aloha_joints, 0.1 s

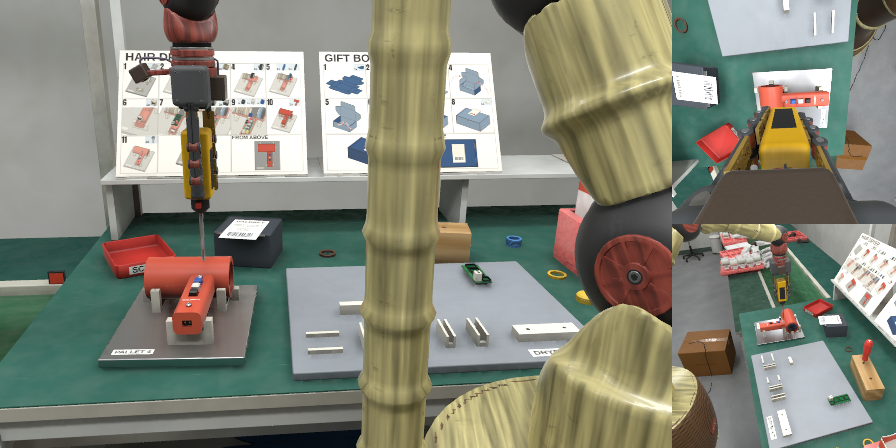R joints -48 29 16 69 0 66 128, 499 517 239, 0 0 -100, -99 -17 0, 41. Torso joints 316. Base. Camera -377 196 475, 94 11 -32, 12 -99 1
[-0.832, 0.502, 0.282, 1.206, 0.004, 1.148, 2.234, 0.31, 0.316, 0.000, 0.000, 0.000]

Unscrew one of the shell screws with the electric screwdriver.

[-0.836, 0.502, 0.287, 1.212, 0.005, 1.137, 2.238, 0.24, 0.316, 0.000, 0.000, 0.000]
